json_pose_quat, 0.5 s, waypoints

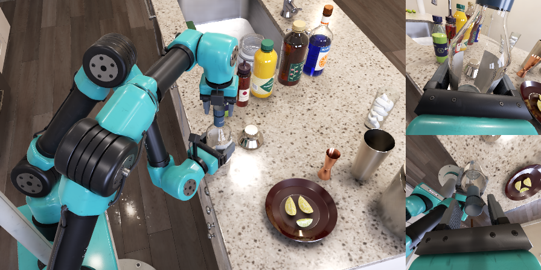R 565 63 291, 0 1 -100, 86 -51 0, 54. L 568 65 137, 87 50 1, 50 -87 1, 78. Camera 302 -551 989, 21 60 -77, 93 -37 -4
{"right": {"position": [0.565, 0.063, 0.291], "rotation": [0.001, -0.869, -0.495, -0.003], "gripper": 0.054}, "left": {"position": [0.568, 0.065, 0.137], "rotation": [0.182, -0.679, -0.184, -0.687], "gripper": 0.078}}

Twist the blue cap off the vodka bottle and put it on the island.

{"right": {"position": [0.565, 0.062, 0.290], "rotation": [0.002, -0.869, -0.495, -0.003], "gripper": 0.004}, "left": {"position": [0.569, 0.064, 0.137], "rotation": [0.183, -0.680, -0.184, -0.686], "gripper": 0.068}}
